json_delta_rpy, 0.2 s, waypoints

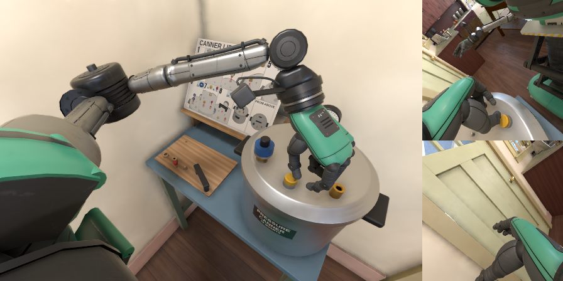R 366 -452 282, 96 22 -17, 23 -97 6, 96, tips 15 -12 123, 21 106 124, 4 106 125, -13 107 122, -28 104 102. L 371 56 306, 0 1 -100, 32 95 1, 5, tips 16 -32 122, 16 -60 123, 6 -43 71, -10 -40 64, -21 -39 57. Base. Head 38 38. Camera 121 53 605, 54 48 -69, 61 -79 -7

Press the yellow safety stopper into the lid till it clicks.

{"right": {"position": {"x": -0.7, "y": -0.1, "z": 0.4}}, "left": {"position": {"x": -1.9, "y": 15.8, "z": 27.0}, "rotation": {"roll": -0.6, "pitch": -0.5, "yaw": 2.3}, "grip": 0.00, "thumb": {"thumb_x": -0.4, "thumb_y": 0.9, "thumb_z": 0.5}, "index": {"index_x": -0.7, "index_y": -1.6, "index_z": 0.8}, "middle": {"middle_x": 0.0, "middle_y": 0.0, "middle_z": -0.4}, "ring": {"ring_x": 0.0, "ring_y": 0.0, "ring_z": -0.4}, "little": {"little_x": 0.6, "little_y": 0.0, "little_z": 0.1}}}
